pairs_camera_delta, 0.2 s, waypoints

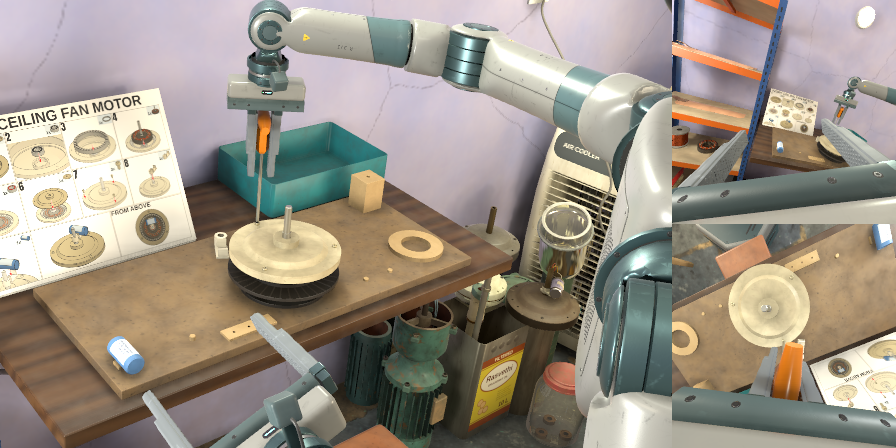R -133 -99 1610, -10 87 48, -99 -2 -16, 23. L -134 150 969, -54 -39 75, 78 -56 28, 128. Base. Camera 920, 10 -87 -48

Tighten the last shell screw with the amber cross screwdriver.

R: position x=-2 y=+3 z=+2 rotation rx=-3.6 ry=+31.8 rz=+17.6 grip=-13 | L: position x=+0 y=+0 z=+0 | base forward=+0 left=+0 turn_left=+0.0
